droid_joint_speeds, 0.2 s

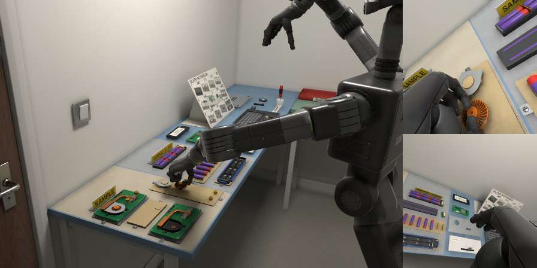R joints 128 14 -72 92 -88 108 -102, 371 7 551, 0 0 -100, 100 0 0, 96, tips 15 -12 123, 21 106 124, 4 106 125, -13 107 122, -28 104 102. L joints 71 52 -99 91 34 -60 90, 537 334 25, 3 1 -100, -89 -46 -3, 5, tips 18 -32 106, 19 -60 108, 6 -44 69, -10 -40 61, -21 -40 55. Torso joints 386. Base. Camera -378 1147 725, 65 -66 -37, -70 -71 3

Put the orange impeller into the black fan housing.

[0.01, 0.00, 0.00, -0.01, 0.00, 0.00, -0.01, 0.00, 0.000, 0.000, 0.000, 0.000, 0.000, 0.000, 0.000, 0.000, 0.000, 0.000, 0.000, 0.000, 0.000, 0.000, 0.000, 0.21, 0.14, -0.11, 0.24, 0.13, -0.34, 0.26, 1.00, 0.000, 0.000, 0.000, 0.000, 0.000, 0.000, 0.000, 0.000, -0.008, 0.000, 0.000, -0.006, 0.000, 0.000, 0.000, -0.003, 0.000, 0.000, 0.00]
